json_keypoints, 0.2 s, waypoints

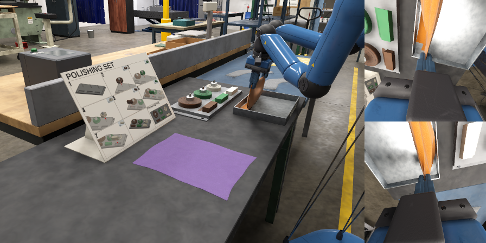R 625 34 131, 6 4 -100, 80 59 7, 4. L 502 200 130, 13 5 -99, -80 -59 -13, 3. Base. Camera -460 973 487, 83 -38 -41, -40 -91 2
{"right": {"points": [617.6, 28.7, 251.0, 615.6, 26.6, 130.5, 634.7, 40.6, 132.2]}, "left": {"points": [486.4, 194.1, 249.3, 493.1, 192.8, 128.9, 511.4, 206.2, 132.0]}, "base": [0.0, 0.0, 0.000]}

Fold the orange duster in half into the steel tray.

{"right": {"points": [591.7, 7.9, 229.5, 598.5, 12.9, 109.3, 614.5, 24.6, 112.4]}, "left": {"points": [468.3, 173.9, 229.5, 473.9, 178.2, 109.1, 493.7, 192.8, 113.1]}, "base": [0.1, -0.2, 0.000]}
